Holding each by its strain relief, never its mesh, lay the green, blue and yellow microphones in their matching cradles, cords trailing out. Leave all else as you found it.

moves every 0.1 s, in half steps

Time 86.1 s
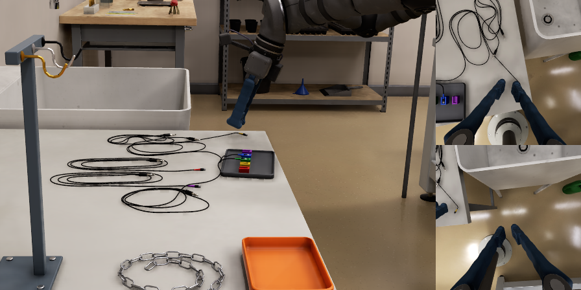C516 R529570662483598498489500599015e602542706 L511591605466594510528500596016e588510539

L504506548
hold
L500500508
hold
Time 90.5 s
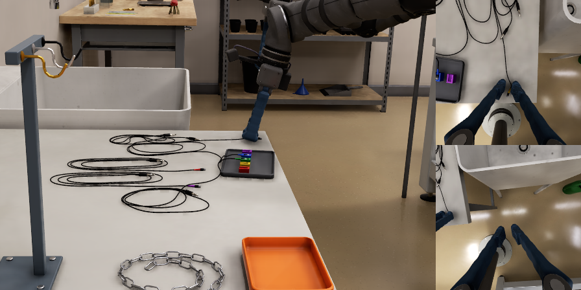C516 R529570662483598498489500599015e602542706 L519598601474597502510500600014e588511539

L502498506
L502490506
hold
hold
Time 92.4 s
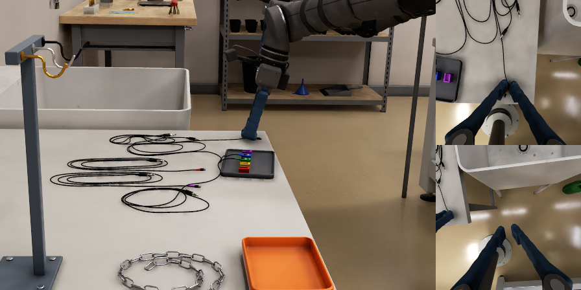C516 R529570662483598498489500599015e602542706 L519599603475597501507500600001e588511542

hold
L500504500
hold
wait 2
L512504497500492500500e498490494
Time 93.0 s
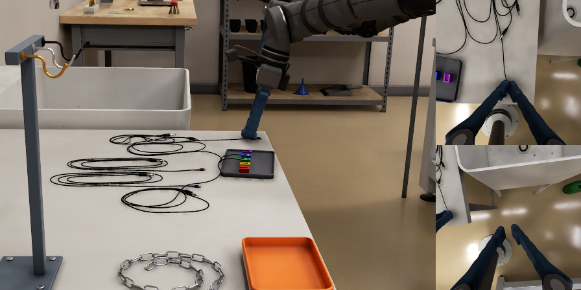C516 R529570662483598498489500599015e602542706 L519599603474596501506500600000e588511541

L526506493500486500500e497482486
L539506490500482498500
L543506490500482498500
L540506492500486498500
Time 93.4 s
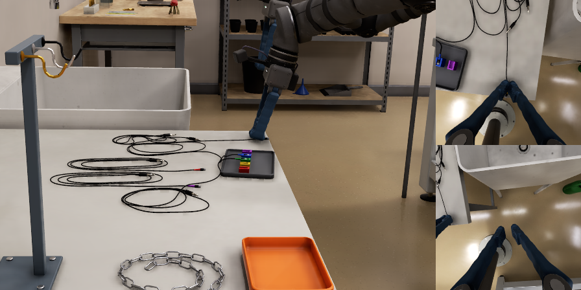C516 R529570662483598498489500599015e602542706 L524598601473596499497500600000e587508539

L538508496500490498500
L534508500
L530506502
L524506501
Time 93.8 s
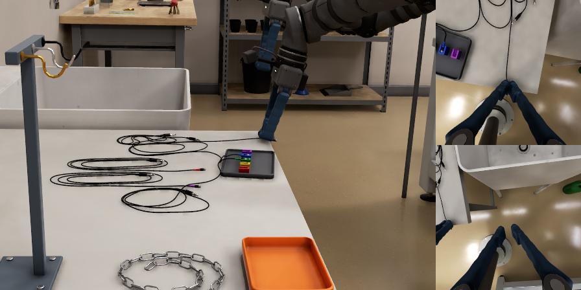C516 R529570662483598498489500599015e602542706 L529599601474597498494500600000e587506536

L514506501
hold
hold
hold
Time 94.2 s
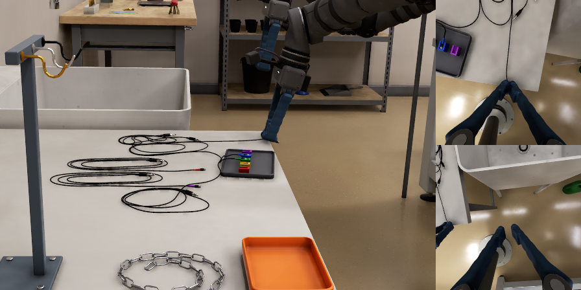C516 R529570662483598498489500599015e602542706 L530599601474597498494500600000e587506536

hold
hold
L500500500
hold
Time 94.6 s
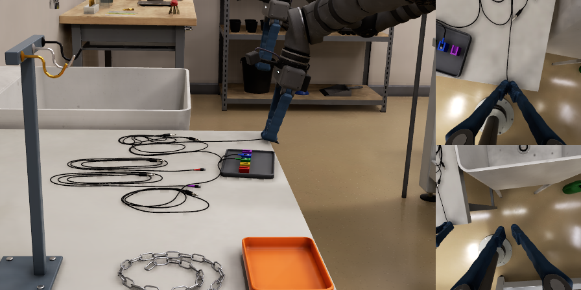C516 R529570662483598498489500599015e602542706 L530599601474597498494500600000e587506536

hold
hold
hold
hold
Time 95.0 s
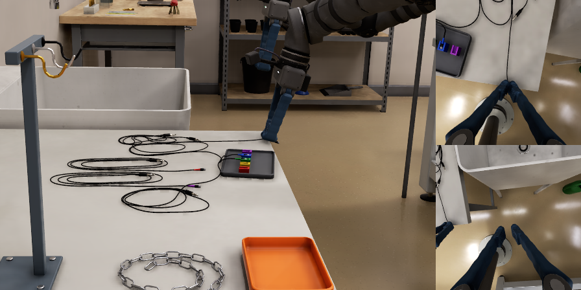C516 R529570662483598498489500599015e602542706 L530599601474597498494500600000e587506536

hold
hold
hold
hold
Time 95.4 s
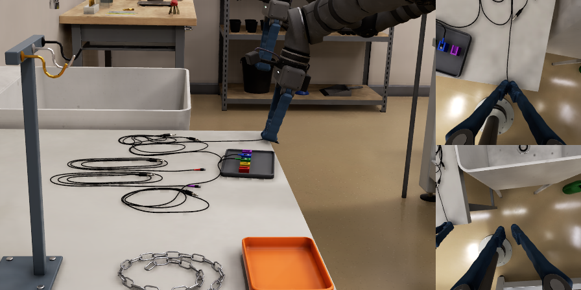C516 R529570662483598498489500599015e602542706 L530599601474597498494500600000e587506536

hold
hold
hold
hold
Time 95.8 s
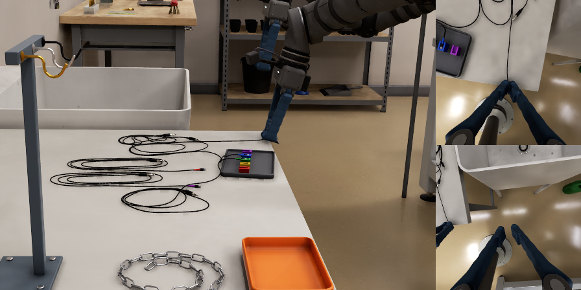C516 R529570662483598498489500599015e602542706 L530599601474597498494500600000e587506536

L502500500
hold
L500500500500500500515
hold
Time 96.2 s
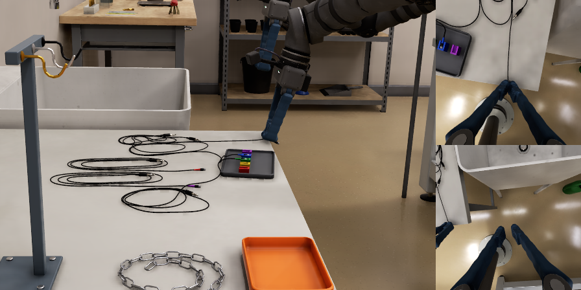C516 R529570662483598498489500599015e602542706 L530599601474597498494500600000e587506536

hold
hold
hold
hold
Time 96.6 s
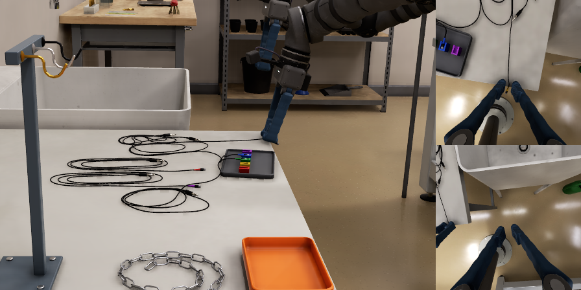C516 R529570662483598498489500599015e602542706 L530599601474597498494500600014e587506536

L500502500
L502494500500500494500
L506488500501500486500
L510488501501500474500
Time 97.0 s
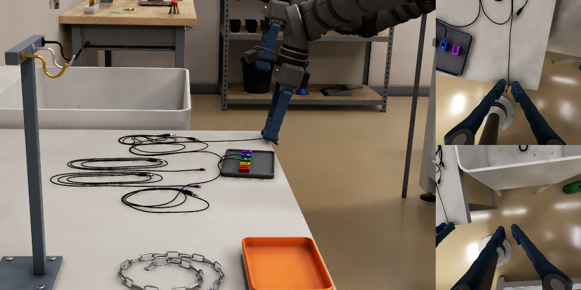C516 R529570662483598498489500599015e602542706 L530598601478598499494500600015e587506536

L514492501502500464500
L518498503502500458500
L518500503504500458500
L520502503504500456500
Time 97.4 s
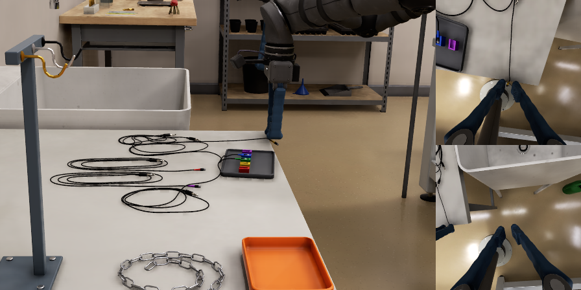C516 R529570662483598498489500599015e602542706 L533597601501600500494500600015e588510542

L518502503504500460500
L514502503502502470500
L508500502501502484500
L504500500
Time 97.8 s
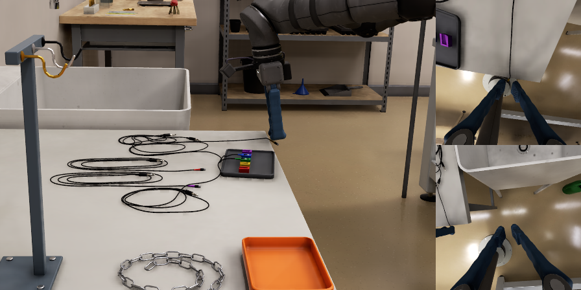C516 R529570662483598498489500599015e602542706 L535597602517599501494500600015e590515553

hold
hold
L500508498500502504500
L500516498500506508500
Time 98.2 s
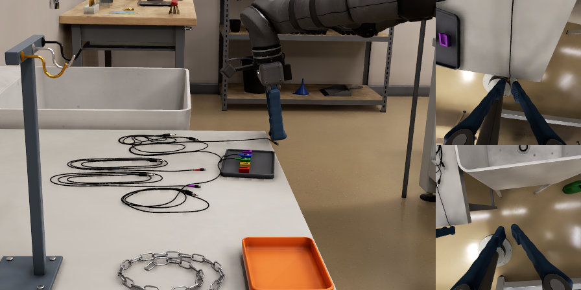C516 R529570662483598498489500599015e602542706 L535598601516599501495500600015e590515553

L500522496499510512500
L500524496499510512500
L500518496499508510500
hold
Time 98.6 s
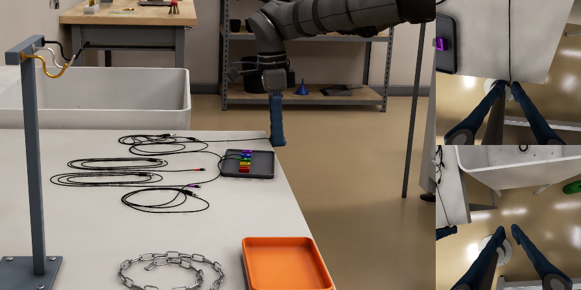C516 R529570662483598498489500599015e602542706 L535601601510599500500500600015e589515548

hold
L500500500
hold
L500500502500500500485
L500500500
hold
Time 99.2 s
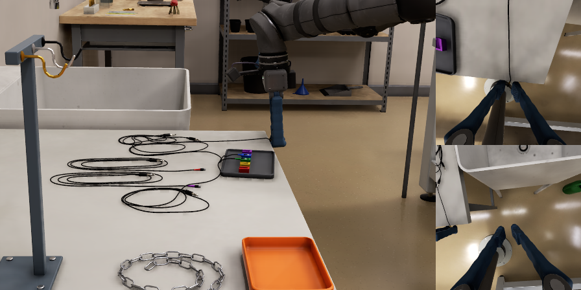C516 R529570662483598498489500599015e602542706 L535602601510600500501500600015e589515547

hold
hold
hold
hold
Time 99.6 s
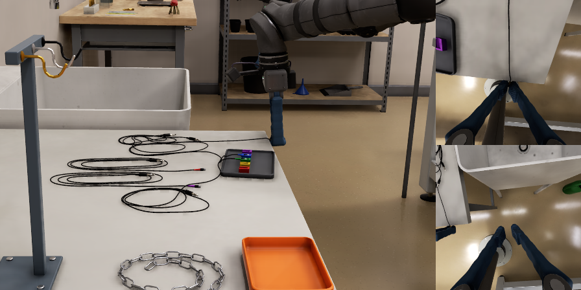C516 R529570662483598498489500599015e602542706 L535602601510600500501500600003e589515547

hold
L500484500500500506500
L500464500501502514500e490458459
L496440498501502522500
L492424494501502526500
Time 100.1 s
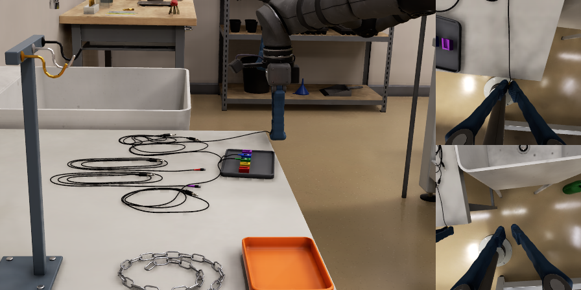C516 R529570662483598498489500599015e602542706 L535597601503600500501500600003e588510542

L486410491501502528500
L475404485502504530500
L451418471502504530500
L426442458500504530500
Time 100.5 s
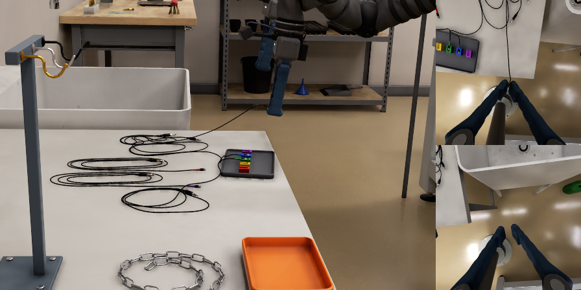C516 R529570662483598498489500599015e602542706 L531582598486599501503500600003e587498532

L406470449501504528500
L397490445501504526500
L393502440501504524500e501518480
L393508438501504524500e501522486
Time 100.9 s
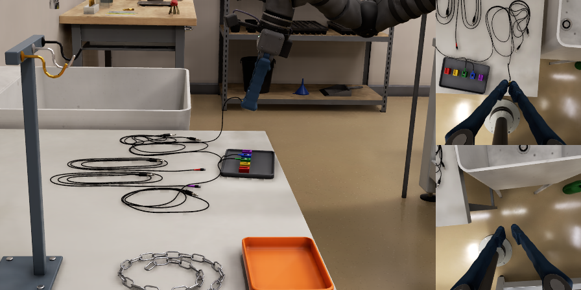C516 R529570662483598498489500599015e602542706 L515579590472596502505500600003e587499528

L393508436501504524500
L397510433501504522500
L412506419501504520500
L433506404501504516500
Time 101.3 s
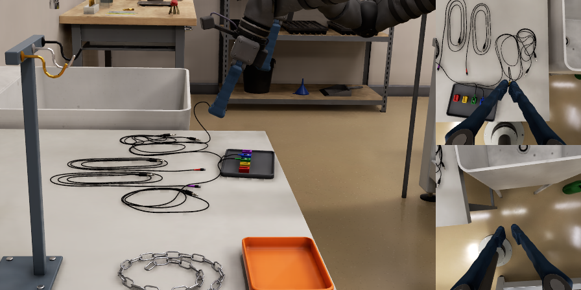C516 R529570662483598498489500599015e602542706 L498580579461592503508500600003e587503526

L462504392
L488504385e516498415
L518510393500500494500
L541516406499500482500
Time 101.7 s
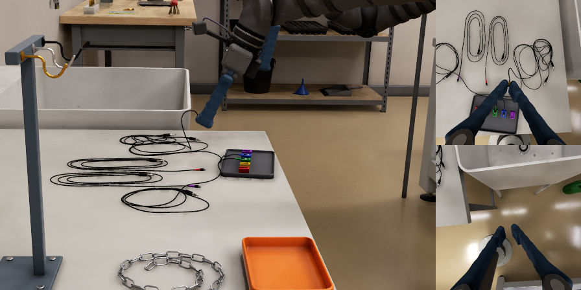C516 R529570662483598498489500599015e602542706 L494581561457590504509500600003e590504513

L560522431497500472500
L570528454498500464500
L578530470496500460500
L581532478496500458500
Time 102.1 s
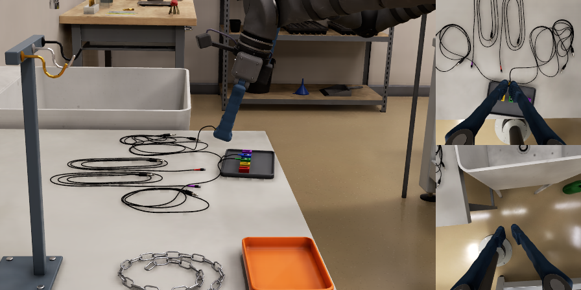C516 R529570662483598498489500599015e602542706 L505585551473596503509500600003e592504506

L577530484496500460500
L567526489498500466500
L544518494497500476500
hold
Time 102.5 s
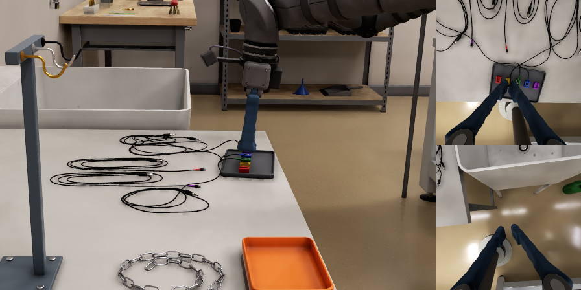C516 R529570662483598498489500599015e602542706 L516589549492600501509500600003e591506507

hold
hold
hold
L496510500500500496500
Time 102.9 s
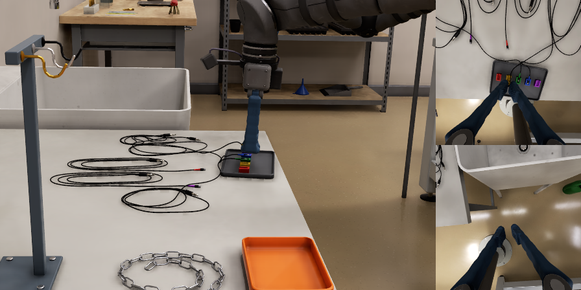C516 R529570662483598498489500599015e602542706 L517590549495600500509500600003e591506508

L492520502500500492500
L492528502501502490500
L494528504
L496522502
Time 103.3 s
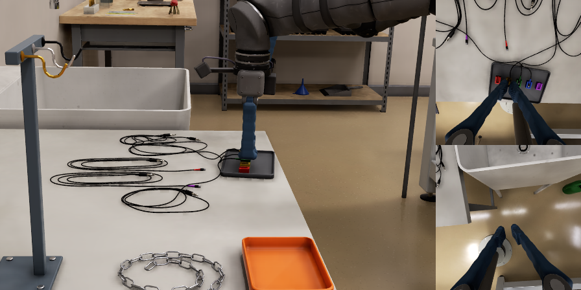C516 R529570662483598498489500599015e602542706 L516593549499600501509499600003e590510514

L498516500498500500500
L498510500
hold
hold
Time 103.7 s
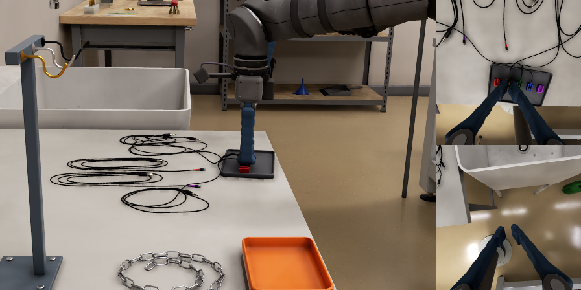C516 R529570662483598498489500599015e602542706 L515595549499600500509500600003e590511515

hold
L500500500500500498510
L500500500500500498507
hold
hold
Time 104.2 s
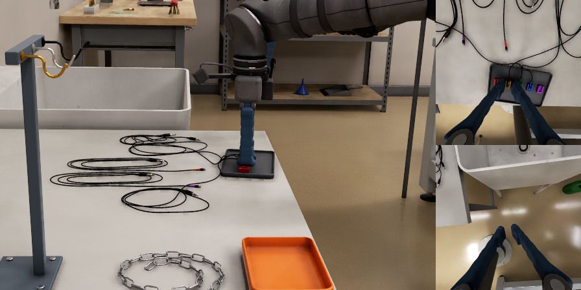C516 R529570662483598498489500599015e602542706 L515595549500600500509500600016e590511516

L500498500500500502500
L496488500501500512500e506478462
L492476500503500526500
L486474499504500536500
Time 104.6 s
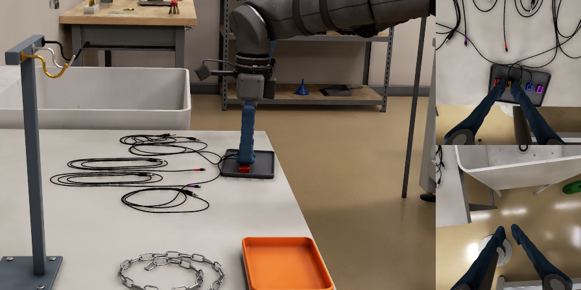C516 R529570662483598498489500599015e602542706 L515594549494600500509500600013e590509512

L482478501504500542500
L478486503506500546500
L476488503506500548500
L478490503506502548500
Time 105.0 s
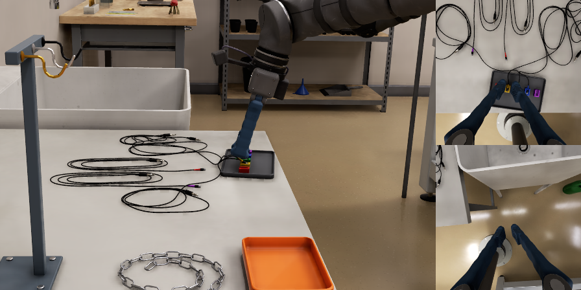C516 R529570662483598498489500599015e602542706 L511591549469595502509501600013e594505499

L478490505506502544500
L486492505504502532500
hold
hold
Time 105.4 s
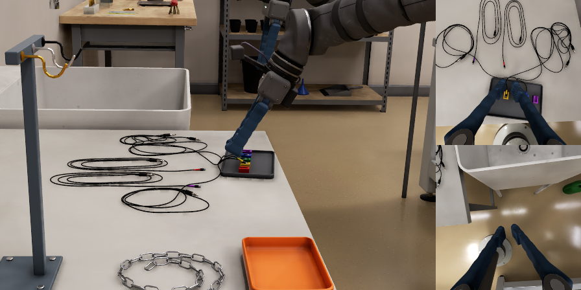C516 R529570662483598498489500599015e602542706 L508590550451587504509500600013e597505492

hold
hold
hold
hold
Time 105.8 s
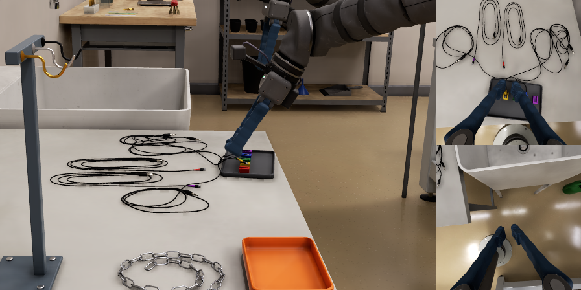C516 R529570662483598498489500599015e602542706 L508590550450587505510500600013e598505492

hold
hold
hold
hold
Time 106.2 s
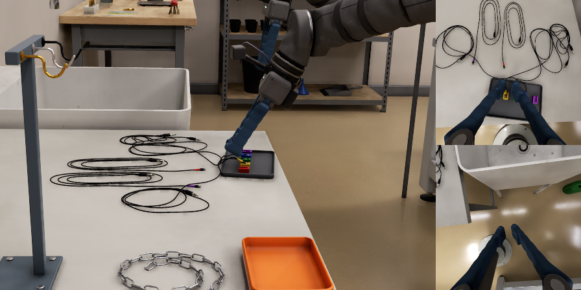C516 R529570662483598498489500599015e602542706 L508590550450587505510500600013e598505492

hold
hold
hold
hold
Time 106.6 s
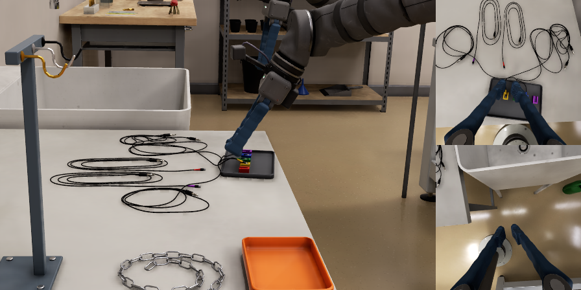C516 R529570662483598498489500599015e602542706 L508590550450587505510500600013e598505492

hold
hold
hold
L498502498501494510500
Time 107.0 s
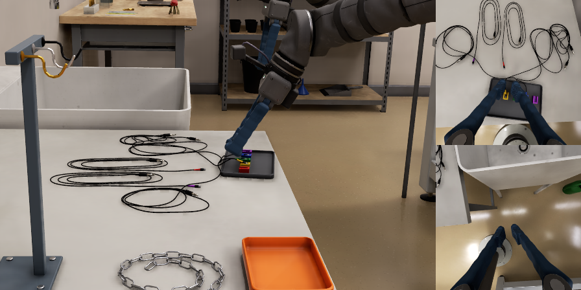C516 R529570662483598498489500599015e602542706 L508590550450587505510500600013e598505492

L496506496501490522500e509508486
L496510494502488530500e511518483
L498510496502488532500
L500514498503490528500
